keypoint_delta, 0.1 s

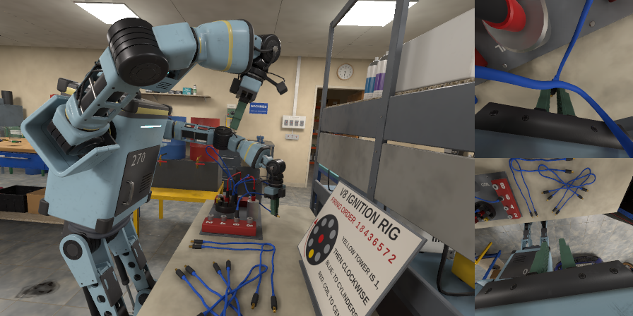R -7 12 639, -30 95 -1, 5 1 -100, 21. L 193 405 1012, 4 100 -3, 65 -1 76, 13. Base. Camera 455, 1 16 99, 100 -5 0

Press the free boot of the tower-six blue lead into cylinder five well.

R500500500 L504495522508498481529497497 B500500500
